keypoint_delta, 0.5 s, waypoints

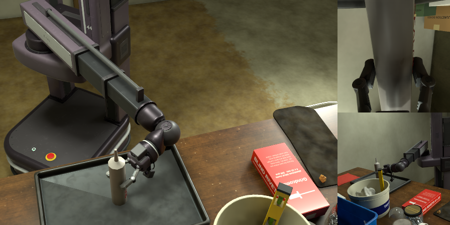R -93 860 641, -67 20 -71, 73 0 -69, 43. Camera 963, 3 69 72, 100 -5 0

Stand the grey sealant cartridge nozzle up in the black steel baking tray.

R500509500507499493494499506
